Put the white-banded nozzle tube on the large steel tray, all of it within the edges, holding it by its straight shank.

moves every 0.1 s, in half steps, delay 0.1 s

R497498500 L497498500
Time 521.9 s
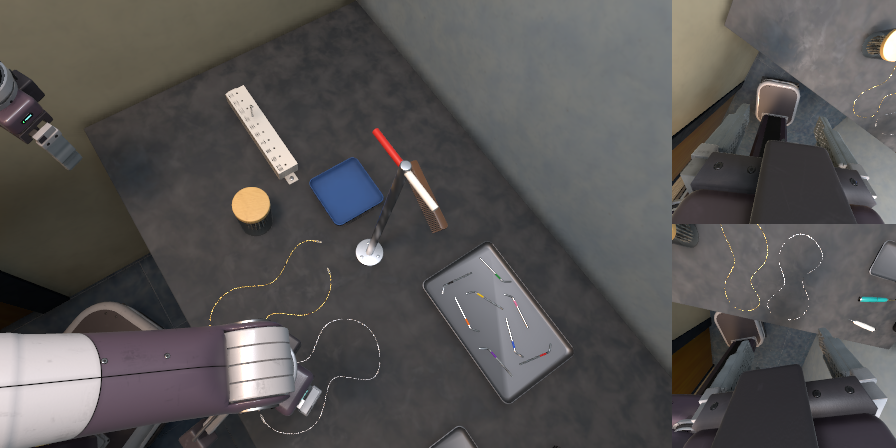C570 R487659254499600500584501446094e428568245 L396663338499600500584500446094e345568310

B499498504
B497493513
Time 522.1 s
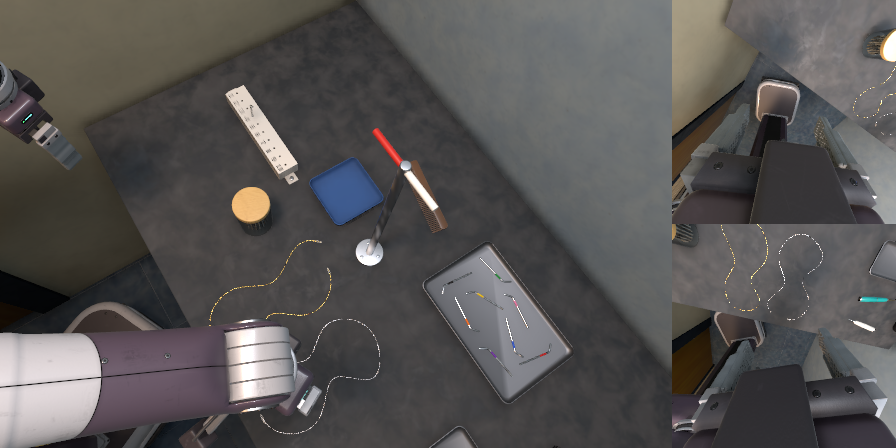C570 R487659255499600500584501446094e428568245 L396663338499600499585501447094e345568309

B495486525
B493480537
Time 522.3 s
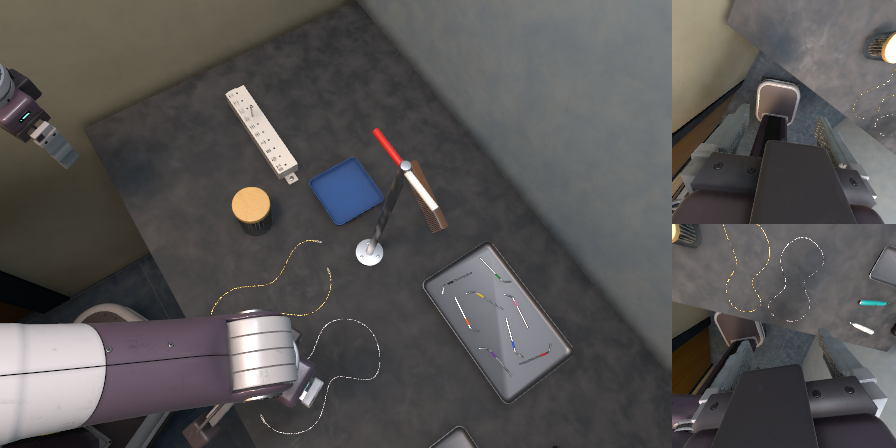C570 R488659257499600500586501448094e429568245 L395663338499600499586500449094e345568309

B490474549
B489469558
